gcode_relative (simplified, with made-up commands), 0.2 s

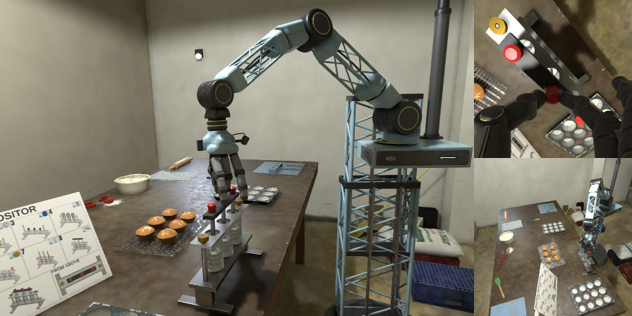R 477 -663 295, 4 2 -100, 87 50 4, 18, tips 0 -23 175, 30 95 176, 0 19 177, -30 95 176. Base. Camera 1361 -529 566, -98 -9 -20, -9 100 -3

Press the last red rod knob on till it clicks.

G91 G1 X0.0 Y0.1 Z-8.7 A0.0 B0.0 C-0.2 S3.4
